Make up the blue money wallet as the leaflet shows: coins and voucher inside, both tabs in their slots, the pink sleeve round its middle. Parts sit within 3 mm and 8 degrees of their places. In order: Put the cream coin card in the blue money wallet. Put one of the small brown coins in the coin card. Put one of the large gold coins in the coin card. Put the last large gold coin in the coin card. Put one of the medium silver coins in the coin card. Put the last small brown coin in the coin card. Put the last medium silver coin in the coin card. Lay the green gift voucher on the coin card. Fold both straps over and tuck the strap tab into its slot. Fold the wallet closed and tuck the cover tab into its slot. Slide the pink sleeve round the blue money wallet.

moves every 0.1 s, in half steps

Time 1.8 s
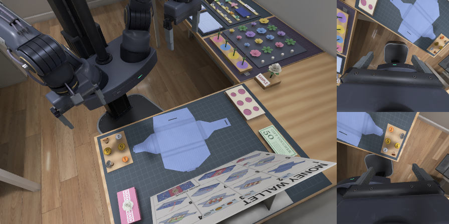C556 R429621336500600500432500427110e367540379 L507595389500600500431500427110e486541465

R500498503 L500498503
R498494501 L500494503
R498480501e500482500 L500480503e500482500
R500464503e500464500 L498464501e500464500
R500452503e500456500 L498452501e500456500
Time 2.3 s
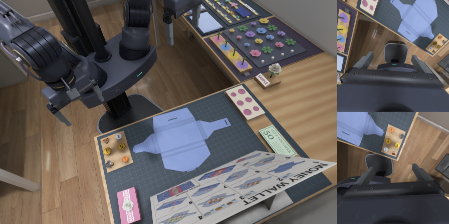C556 R429616337500600500432500427110e367536379 L507589389500600500431500427110e486537465

R498448501e498458501 L500450503e500458497
R498454501e500460500 L500454503e500460500
R500460503e502458499 L498458501e500458500
R500472503e504458495 L498472501e500460500
Re502476496 L500486503e500476500
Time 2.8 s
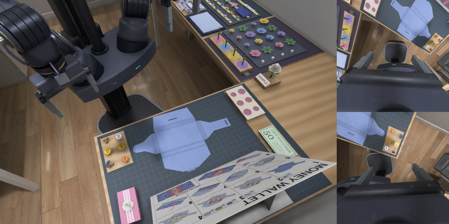C556 R429605336500600500432500427110e367525379 L507579389500600500431500427110e485525465

L500498503
R498498501
hold
hold
R500498503 B500501499
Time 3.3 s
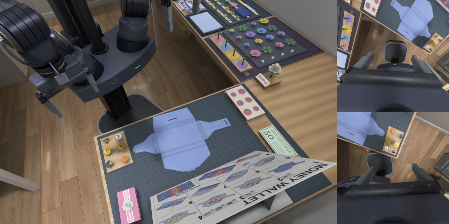C556 R429605336500600500432500427110e367524379 L507579389500600500431500427110e485525465

B503506492
B509516477
B517527461
B523537449
B527544439
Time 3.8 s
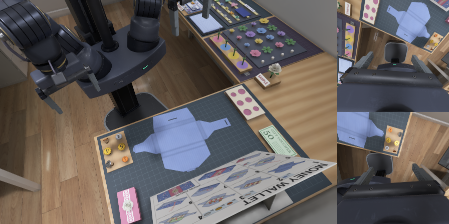C556 R429605339500600500423500437110e372524387 L514579381500600500422500437110e499525460

B529547434
B530547432
B529546433
B525541441
B521534451
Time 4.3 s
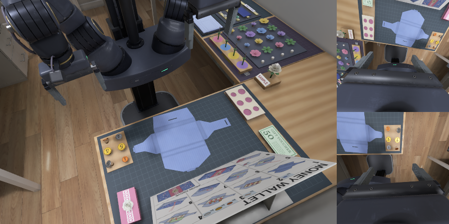C556 R431605343500600500410500457110e388524404 L524579364500600500409500458110e529525443

B515525464
B508514480
hold
hold
hold
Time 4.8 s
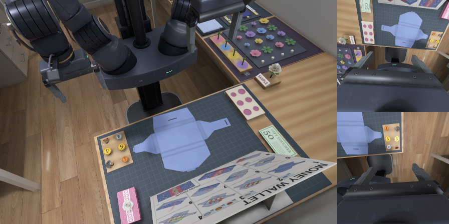C556 R431605344500600500407500462110e393524409 L524579360500600500407500462110e536525437

hold
hold
hold
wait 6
R501498504
hold
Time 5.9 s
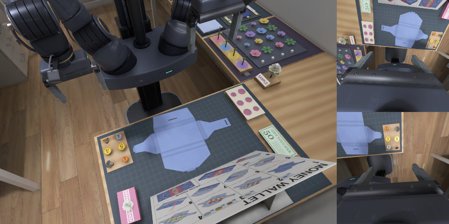C556 R431605344500600500407500462110e393524408 L525579360500600500407500462110e536525437

hold
R500498503
hold
R501502502500498500490 L502504503500500500496
R516520499500484500500 L516524509
R534544493500468500500 L532550514
R555570488500450500500 L549578522
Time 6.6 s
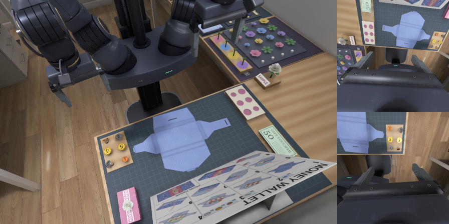C556 R435610343500600501413500451110e394524404 L528585361500600500407500462106e538525439

R570590485499434498500 L563602527
R576596483499428498500 L568610528
R576598483499428498500 L568610528
R579600484499426498500 L568612531
R576596483497428500500 L567608529
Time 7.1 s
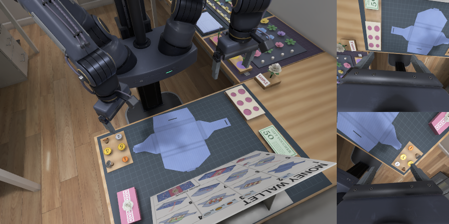C556 R455637338500600501462501408100e408530378 L546615368500600500407500462106e543526440

R576598483499426498500 L567610529
R575596482499428498500 L566610527
R567592485499434498500 L567610529
R555582488499446498500 L566608527
R531566493499468498500 L562604525
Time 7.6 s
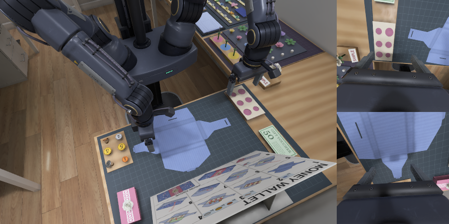C556 R474663334500600501524501403100e425547356 L565646375500600500407500462106e552533430

R512548496 L552594522
R500522500 L530572515
R498506501 L510552508
L501524502
hold
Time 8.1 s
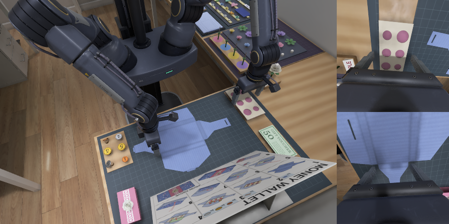C556 R476669333500600501528501404100e428551353 L573664378500600500407500462106e559542422

hold
hold
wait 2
R498498501 L497496502
hold
hold
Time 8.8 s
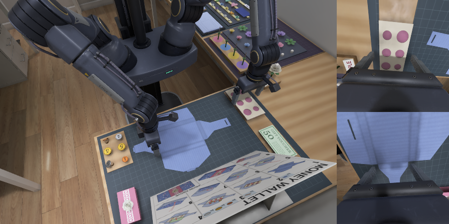C556 R476669333500600501528500404100e428551353 L572664378500600500407500462106e559541422

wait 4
R498506501
R499514498498498501500
R499516498
R499512498
R497508500
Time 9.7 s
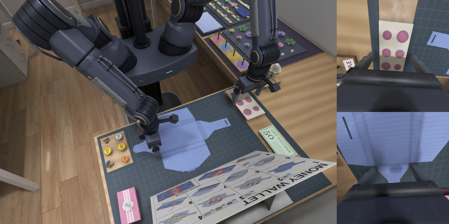C556 R476672333500600500529500404100e430553352 L572664378500600500407500462106e559541422

R498504501
hold
R498504501500500500488
hold
hold
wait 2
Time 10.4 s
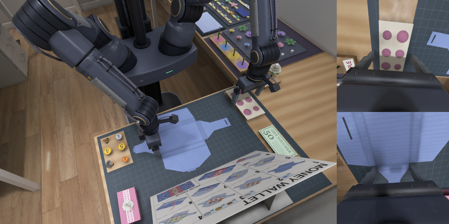C556 R476672333500600500529500404090e430553352 L572664378500600500407500462106e559541422

hold
hold
R497504502500500500497
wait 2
R498498501
R499492506
R503492522499494498500
R506494540499486498500
R505496543500486500500
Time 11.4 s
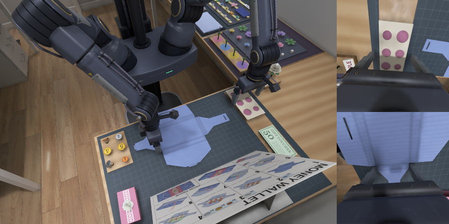C556 R477671337500600500534500406090e430551353 L572664378500600500407500462106e559541422

R506498537500488500500
R503504522
R499506508500498500510
hold
R498500501
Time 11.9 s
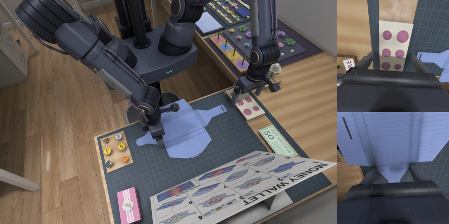C556 R478672342500600500539500408091e432550354 L572664378500600500407500462106e559541422

hold
hold
hold
R498472501 L498508501
R497444500500500500460 L499518498
R489432495500504500460 L499520498
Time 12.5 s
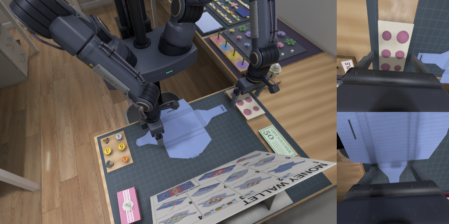C556 R477666342500600500539500408100e429547356 L572666378500600500407500462106e559543420

R479434490500514500460 L498518501499500498477
R469446483500538500460 L498510501
R460466477500560500460 L498502501
R451478471500570500471
R443482467500576500500
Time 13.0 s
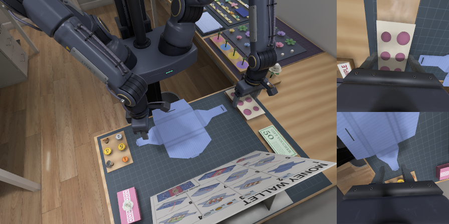C556 R468654336500600500499500400040e420539364 L572669378501600500407500462086e559544419

R442484465500576500500
R442486465500572500500
R439486465501574502500 L498498501500500500497
R440486466500576500500
R444486469500572500500 L500498500500500500497
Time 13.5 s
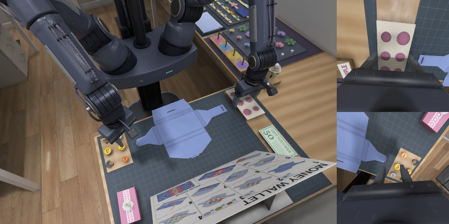C556 R454650327500600500438500421040e415536368 L572669378501600500407500462086e559544419

R447486469500568500500 L501498502500500500497
R456488475498554501500 L500500503500500500497
R470492485498536501500e490502500 L498500501500500500497
R485496493500518500500
R494498499
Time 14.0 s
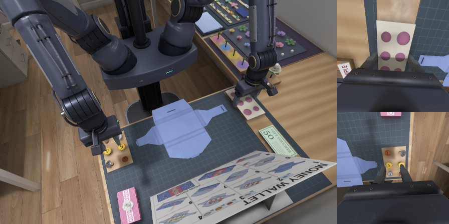C556 R442647320500600500407500462040e411535369 L572669378501600500407501462086e559544418

hold
L500498503500502500497
L500498503500502500497
L498498501500500500497
L498494501500498500497
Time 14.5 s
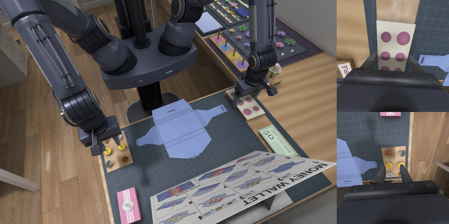C556 R442647320500600500408500462040e411535369 L572669378501600500407501463086e559544419

L496472501500500500497
L486450498500504500497
L455450485498526501497
L422468472500552500497
L398486462500568500500
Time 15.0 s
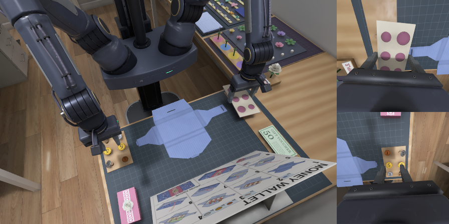C556 R442647321500600500408500462040e411535369 L563659375500600500402500482086e555539422

L381496456500576500500
L374500456500578500500
L374502456500576500500
L374502456501578502500
L377500457500578503500
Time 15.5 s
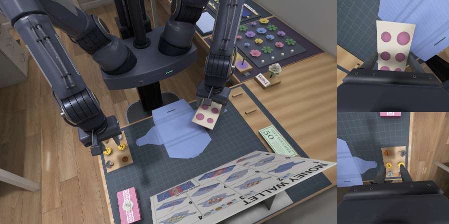C556 R442647320500600500408500462040e411535369 L529660362500600500415500553086e545541410

L380500457498574501500
L383504458498574501500
L412518469500558500500
L439534479498538501500
L470544492498518501500
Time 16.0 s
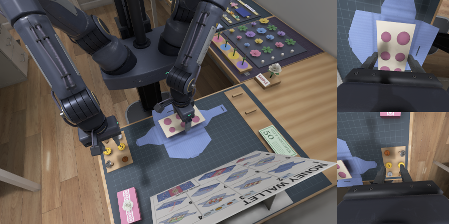C556 R442647320500600500408500462040e411535369 L502664352500600500459500591086e535549396

L490542497
L500528500
L501508502
hold
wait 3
L502500503
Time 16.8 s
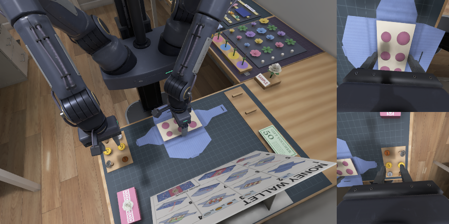C556 R442647320500600500408500462040e411535369 L501670352500600500461500592086e534553392

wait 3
L501498502
hold
hold
L500504503
L500510503
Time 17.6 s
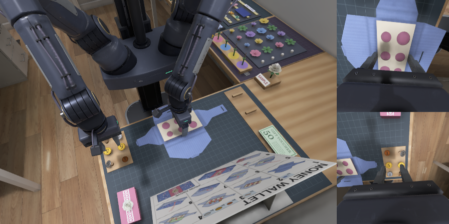C556 R442647320500600500408500462040e411535369 L501671352500600500461500592086e534553392

hold
hold
hold
R514524495500500500494 L501500502500500500514
R527550486
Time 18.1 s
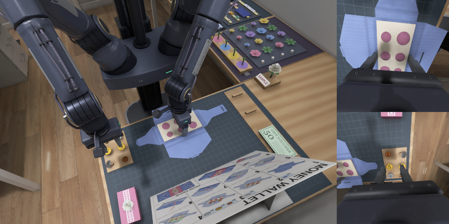C556 R444651319500600500408500462040e413537368 L501672352500600500461500592087e534553392

R533566481
R529566482
R518558490
R508542497
R503520500
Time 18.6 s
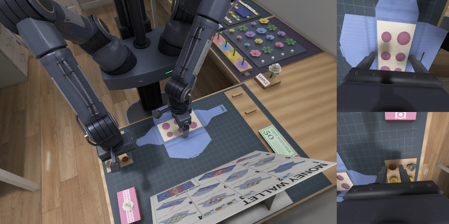C556 R449667316500600500408500462034e421547356 L501672352500600500461500592100e534553392

R501504502 L500498503
R500498503
hold
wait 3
R502498503
hold
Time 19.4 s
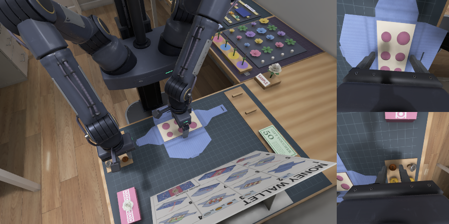C556 R450667316500600500408500462034e421547356 L501672352500600500461500592100e534553392

R501498502
hold
R501498502
R501502502 L501484502
R501512502500502500500 L506460501
R500512503498502501486 L527450496500490500485
R500506503 L561458486500470500500
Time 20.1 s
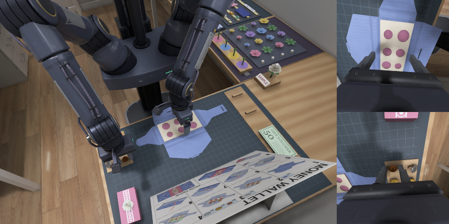C556 R450669316500600500407500462034e422548355 L504665351500600500458500591100e536550395

R501500502500500500500 L593470479500454500500
L610486476500446500500
R500498503500500500496 L618494474500442500500
L626496471500438500500e548518510
L624498472500440500500
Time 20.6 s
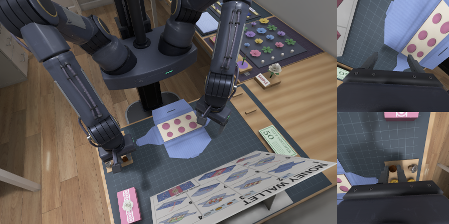C556 R450669316500600500407500462022e422548355 L533661344499600500419500558085e548550401

L623498473500440500500
L621496471499440498500
L620496472499442498500
L623496473502440499500
L624496472500440500500
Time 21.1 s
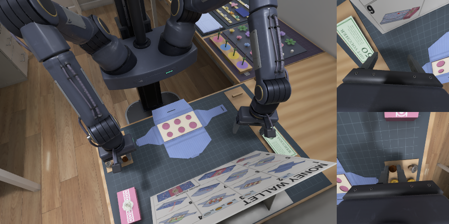C556 R450669316500600500407500462022e422548355 L568660336499600500400499504085e557558400

L615500473499444498500
L605502475499446498500
L578512482499460498500
L542526490499482498500
L515526497
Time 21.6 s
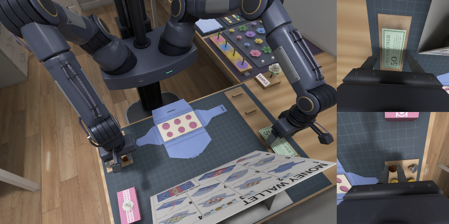C556 R450669316500600500407500462022e422548355 L592664330500600500407500464085e563573395

L503512500499500498500
hold
L498498501500500500500
hold
hold
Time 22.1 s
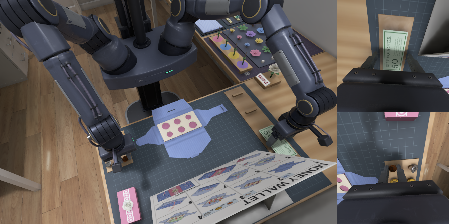C556 R450669316500600500407500462022e422548355 L592665329500600500407500464085e563574395

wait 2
L497498502
R498500501
hold
R498498501
L498498501
R500494503
R505476507
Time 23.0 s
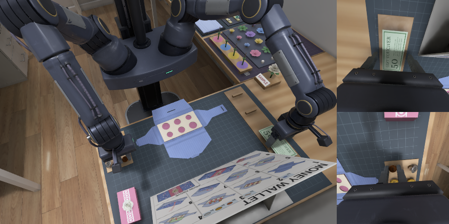C556 R450669316500600500407500462022e422548355 L592665329500600500407500464085e563574395

R518458515
R548464537
R578482560
R594494571
R600498577
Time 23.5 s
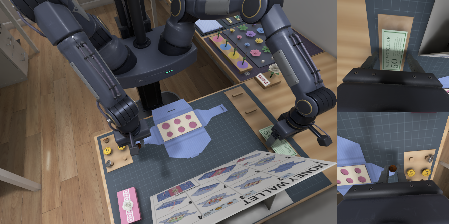C556 R465662328499600500407499462022e430542362 L592665329500600500407500464085e563574395

R597500576
R600500577
R600500577
R600498577
R600498577
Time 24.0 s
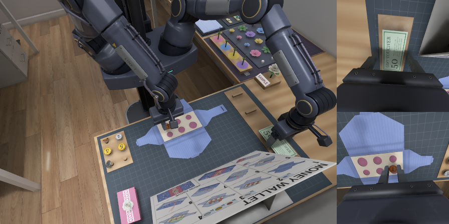C556 R490662346499600500407499462022e450541370 L592665329500600500407500464085e563574395

R595502573
R573512556
R550522540
R525530522
R509532509
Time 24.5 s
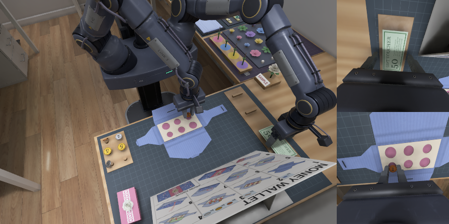C556 R511667362499600500407499462022e465546376 L592665329500600500407500464085e563574395

R501520502
R497506500
hold
hold
hold
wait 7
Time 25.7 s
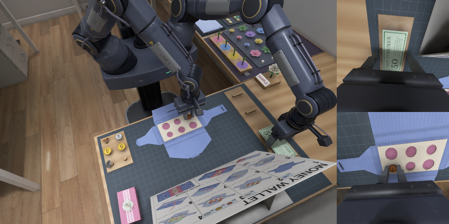C556 R511670362499600500407499462022e467548375 L592665329500600500407500464085e563574395

R497502502
R495506503
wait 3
R497500502500500500510
R498500501500500500505
R498498501
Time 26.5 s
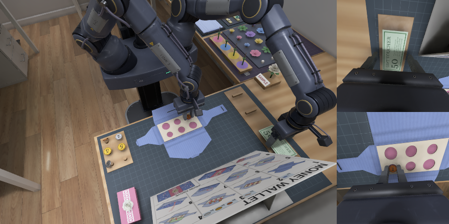C556 R511671362499600500407499462022e467548375 L592665329500600500407500464085e563574395

hold
hold
hold
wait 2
R490472497500500500515
R476448490e455470495
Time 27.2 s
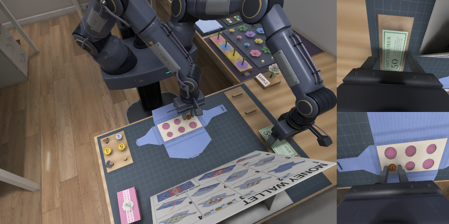C556 R510668362499600500407499462027e466547376 L592666329500600500407500464085e563574395

R438456470
R401478452
R381490442
R375496441
R373496440
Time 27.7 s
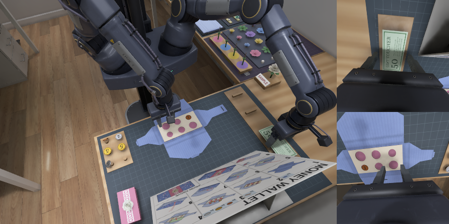C556 R488662351500600500407500462042e444539370 L592665329500600500407500464085e563574395

R378496441
R374496439500500500500
R375496441
R387500447
R407506455
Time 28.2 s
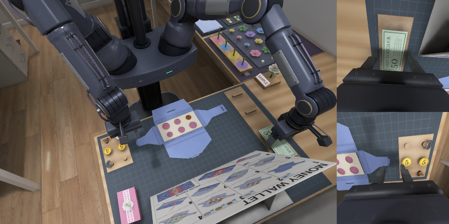C556 R452661333500600500407500462042e421538365 L592665329500600500407500464085e563574395

R442522472
R478532489
R493522497
hold
R500498503499500498500
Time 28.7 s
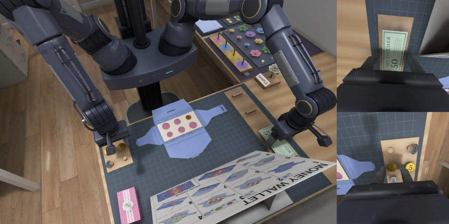C556 R444667329500600500407500462042e418541361 L592665329500600500407500464085e563574395

R501498502
hold
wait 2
R501498502
hold
R501500502
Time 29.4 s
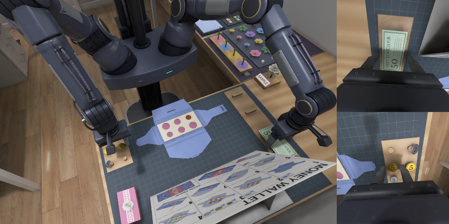C556 R444667329501600500407500462042e418541362 L592665329500600500407500464085e563574395

hold
hold
hold
R500506503
R500514503501500502486
hold
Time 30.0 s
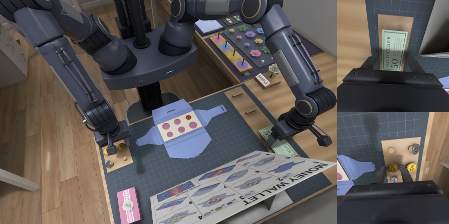C556 R444668329500600500407500462042e419542360 L592665329500600500407500464085e563574395

R500502503
hold
R500498503497500500496
hold
R498500501500500500500
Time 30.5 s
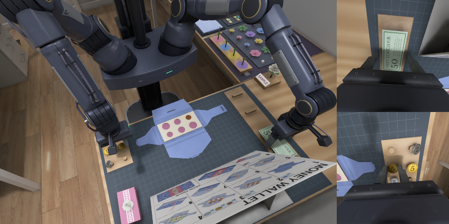C556 R444669329500600499407500462030e420542360 L592665329500600500407500464085e563574395

hold
hold
R507476503
R520456508
R554462521
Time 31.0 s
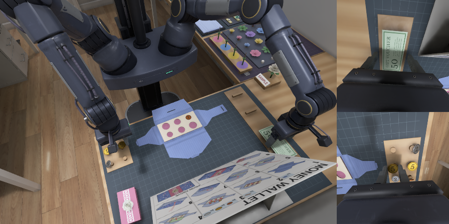C556 R446664329500600500407500462030e419540363 L592665329500600500407500464085e563574395

R591482532
R610494538
R616498541
R614500540
R614500540
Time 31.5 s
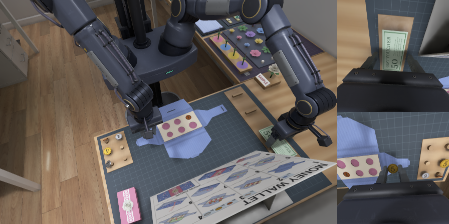C556 R475662339499600500407499462030e438540366 L592665329500600500407500464085e563574395

R616498541e571520507
R616498541
R614500540
R611502540
R584510529
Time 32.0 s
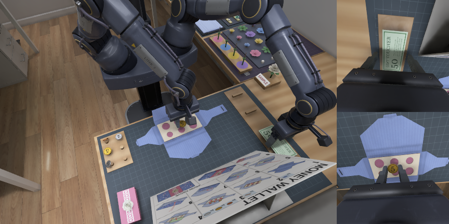C556 R507662350499600500407499462030e458546370 L592665329500600500407500464085e563574395

R555522520
R528532512
R511534505
R500520500
hold
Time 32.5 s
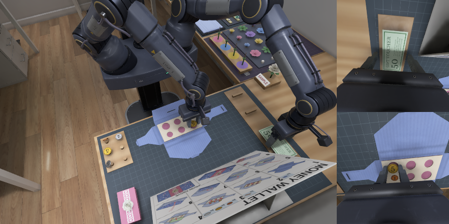C556 R516669353499600500407500462030e467552371 L592666329500600500407500464085e563574395

hold
hold
hold
hold
R496498501
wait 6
